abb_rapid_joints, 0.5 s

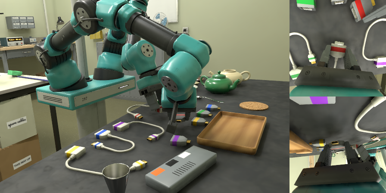R joints 7 63 52 13 86 54, 726 -277 47, -31 56 -77, -88 -48 1, 39. L joints -39 62 100 -76 28 97, 617 -219 42, 41 -6 -91, -16 -99 0, 39. Camera 1084 -925 307, -58 77 -27, 81 59 -4
T_ROB_R: MoveAbsJ [7.4,62.8,52.4,12.9,85.7,54.0], vmax, fine, tool0;
T_ROB_R: g_MoveTo 38.8;
T_ROB_L: MoveAbsJ [-38.6,62.4,99.7,-75.7,27.9,96.5], vmax, fine, tool0;
T_ROB_L: g_MoveTo 38.8;

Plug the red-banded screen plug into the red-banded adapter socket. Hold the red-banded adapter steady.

T_ROB_R: MoveAbsJ [5.0,66.6,49.1,5.5,93.9,41.0], vmax, fine, tool0;
T_ROB_R: g_MoveTo 28.8;
T_ROB_L: MoveAbsJ [-35.3,62.8,97.5,-72.9,18.2,70.5], vmax, fine, tool0;
T_ROB_L: g_MoveTo 0.0;
